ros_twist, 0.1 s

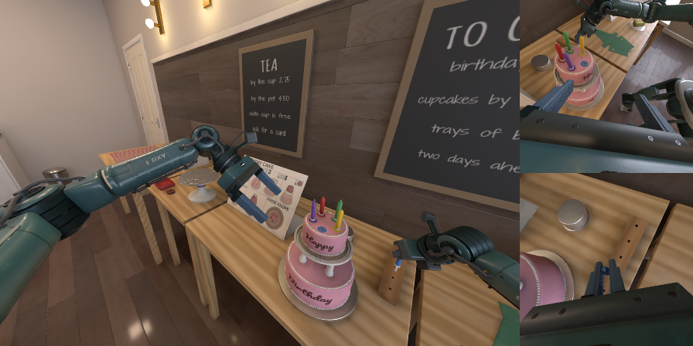R 590 -338 124, 58 5 -81, 10 -100 1, 11. L 471 61 346, -12 -76 -64, -99 16 0, 110. Base. Camera 120 17 575, 90 17 -40, 19 -98 0

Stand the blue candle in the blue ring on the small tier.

right_twist: {linear: {x: -0.008, y: 0.042, z: 0.224}, angular: {x: 0.00, y: 0.00, z: 0.04}}
right_gripper: {position: 0.000}
left_twist: {linear: {x: 0.000, y: 0.000, z: 0.000}, angular: {x: 0.00, y: 0.00, z: 0.00}}
left_gripper: {position: 0.110}
cmd_vel: {linear: {x: 0.000, y: 0.000}, angular: {z: 0.00}}
